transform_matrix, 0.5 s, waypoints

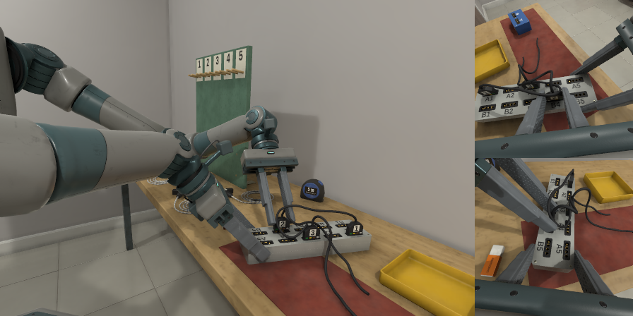R 717 101 28, 61 27 -74, 40 -91 0, 75. L 765 142 66, 28 -61 -75, -91 -40 -1, 34. Camera 761 -369 321, -18 95 -24, 98 19 3
right matrix: 0.680 0.404 0.612 0.717 0.304 -0.915 0.267 0.101 0.668 0.004 -0.745 0.028; gripper: 0.075
left matrix: 0.294 -0.914 0.279 0.765 -0.686 -0.405 -0.605 0.142 0.666 -0.014 -0.746 0.066; gripper: 0.034

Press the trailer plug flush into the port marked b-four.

right matrix: 0.674 0.414 0.612 0.717 0.309 -0.910 0.275 0.101 0.671 0.003 -0.741 0.028; gripper: 0.065
left matrix: 0.319 -0.917 0.239 0.760 -0.715 -0.399 -0.575 0.141 0.622 0.012 -0.783 0.040; gripper: 0.000
